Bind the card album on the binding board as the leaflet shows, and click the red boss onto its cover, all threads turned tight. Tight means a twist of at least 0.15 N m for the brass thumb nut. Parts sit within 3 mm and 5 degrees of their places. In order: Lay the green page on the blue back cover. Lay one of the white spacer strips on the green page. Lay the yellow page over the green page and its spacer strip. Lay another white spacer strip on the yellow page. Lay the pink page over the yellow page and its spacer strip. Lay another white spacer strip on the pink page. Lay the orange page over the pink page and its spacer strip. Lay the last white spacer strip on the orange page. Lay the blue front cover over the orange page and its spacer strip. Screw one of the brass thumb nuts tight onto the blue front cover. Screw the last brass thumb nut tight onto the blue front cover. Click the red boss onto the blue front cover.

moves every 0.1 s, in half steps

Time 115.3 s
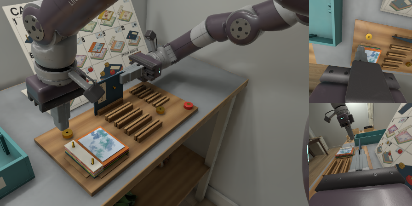C536 R478593401436500424424500564003e561552412 L453594353489599509566500575000e512502318

R502496500
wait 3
R502490500
R502478500
R502460498498502500500
R502448494496506498500
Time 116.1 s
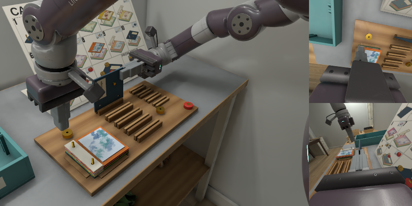C536 R478589401435500424424500565003e561548412 L453594353489599509566500575000e512502318

R507452485487518491500
R512466477475530482500
R516482471466538475500
R519494467460542473500
R519502465458544475500
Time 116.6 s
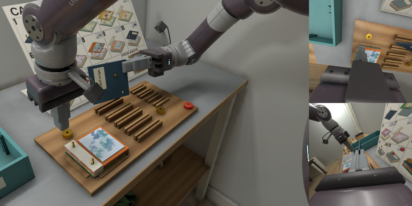C536 R481582395415498447448530580003e566528403 L453594353489599509566500575000e512502318

R519508463456544478500
R517512459453544484500
R517514457451546488500
R520514455450546492500
R520516453448544496500
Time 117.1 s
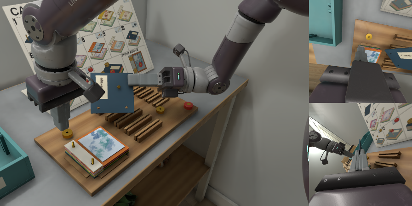C536 R486585385401498488490569571003e567522385 L453594353489599509566500575000e512502318

R516520449448544500500
R514522445449546506500
R513522439449546510500
R511524435451544512500
R504526424455544514500
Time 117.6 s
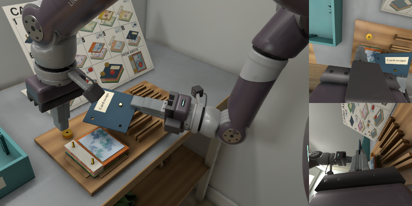C536 R490592370405498530508594532003e565527356 L453594352489599509566500575000e512502318

R495530415459544517500
R483536416463542515500
R474536428469538514500
R475528456479526508500
R481518484488514503500
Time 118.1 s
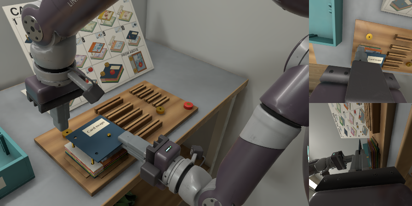C536 R485601351422500563501600502003e563543334 L453594352489599509566500575000e512502318

R490506499
hold
R502498502500500500500
hold
hold
R504498502
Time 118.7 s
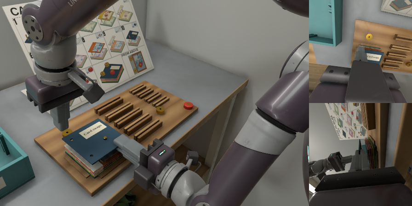C536 R484602351424501565501600499003e562545333 L453594352489599509566500575000e512502318

R504500502
R504502502
R504502502
R502504500
R502504500
